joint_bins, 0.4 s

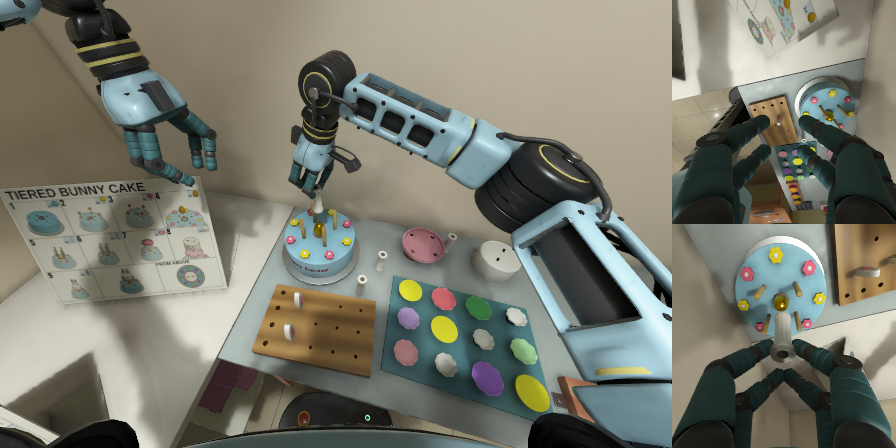R joints 94 8 -77 72 -92 89 94, 529 56 256, 13 22 -97, -87 50 0, 14, tips 19 -16 130, 19 14 130, -19 5 131, -19 -6 131. L joints 145 47 -126 92 -46 96 10, 443 233 362, -8 -16 -98, 89 -46 0, 29, tips 19 23 131, 19 -22 131, -19 -22 131, -19 23 131. Torso joints 681. Base. Camera 132 1 579, 66 -1 -75, -1 -100 0

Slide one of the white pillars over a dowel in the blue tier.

124 118 124 123 124 122 132 1 128 128 128 128 128 128 128 128 128 128 128 128 128 128 128 128 128 128 128 67 128 128 128 128 128 128 128 128 128 128 128 128 128 128 128 128
